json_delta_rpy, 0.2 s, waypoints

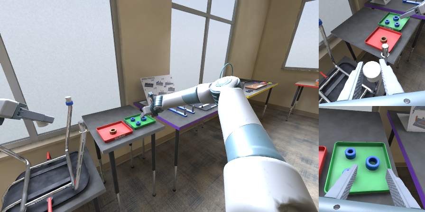R 799 -620 72, 76 -23 -61, -29 -96 -1, 67. L 754 -87 248, 43 -65 -62, -84 -55 0, 36. Base. Camera 121 -68 477, 66 -66 -36, -71 -71 0

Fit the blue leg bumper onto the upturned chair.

{"right": {"position": {"x": -0.3, "y": -0.9, "z": 0.2}, "rotation": {"roll": -0.1, "pitch": 0.0, "yaw": -0.1}}, "left": {"position": {"x": 0.1, "y": -0.1, "z": -0.1}, "grip": 0.00}, "base": {"forward": 0.0, "left": 0.1, "turn_left": 0.0}}
